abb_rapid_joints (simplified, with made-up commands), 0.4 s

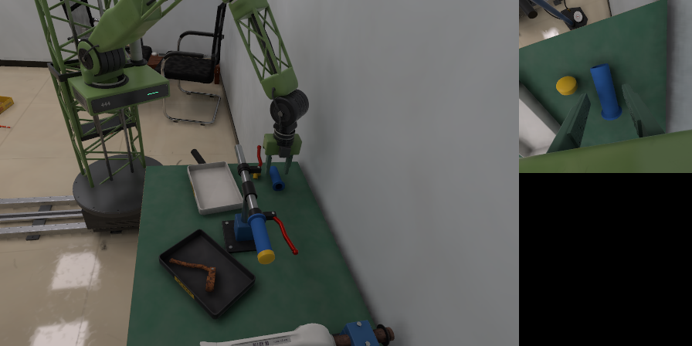R joints -14 47 96 0 37 46, 881 208 39, 0 0 -100, 53 85 0, 54. Torso joints 589. Camera 1390 -451 694, -52 58 -63, 68 73 12
MoveAbsJ [-14.2,47.3,96.3,0.0,36.7,46.5], v10, fine, tool0;
g_MoveTo 54.4;
Set_torso [588.9];

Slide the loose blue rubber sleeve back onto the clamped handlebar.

MoveAbsJ [-13.9,49.3,96.4,0.0,34.5,46.4], v100, fine, tool0;
